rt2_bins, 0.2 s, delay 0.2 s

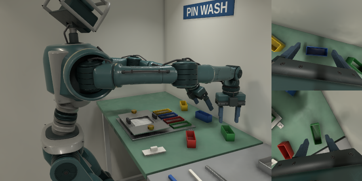R 617 -278 81, 1 0 -100, 91 -41 1, 56. L 645 -69 81, 53 1 -85, 2 -100 0, 106. Base. Camera -78 -988 484, 34 90 -27, 93 -36 -4

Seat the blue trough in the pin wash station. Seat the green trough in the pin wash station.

0 129 128 114 128 128 127 126 127 127 113 128 128 132 10 128 128 128
